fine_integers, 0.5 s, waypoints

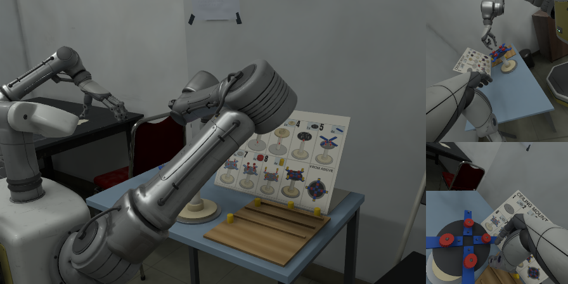R 581 -22 201, 0 0 -100, 89 45 0, 15, tips 15 28 134, 17 72 135, 7 47 80, -11 44 71. L 509 449 234, 0 -1 -100, -36 93 0, 104, tips 6 35 118, 25 -136 118, 7 -137 118, -12 -138 114. Base. Camera -252 -830 611, 68 66 -31, 68 -73 -5
58090,-2182,20126,16369,26741,-18,1517,1490,2831,13412,1672,7223,13515,680,4712,7982,-1060,4390,7103,50919,44902,23447,5721,-30855,80,10370,611,3517,11750,2451,-13612,11785,667,-13677,11826,-1161,-13763,11400,0,0,0

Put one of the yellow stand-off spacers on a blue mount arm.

56103,-9553,10189,8357,30258,-91,1606,1490,2731,13412,1672,7323,13515,663,4667,8000,-1063,4334,7061,50915,44817,23487,5568,-30884,87,10370,583,3508,11746,2448,-13611,11789,665,-13693,11820,-1160,-13761,11405,13,-14,1
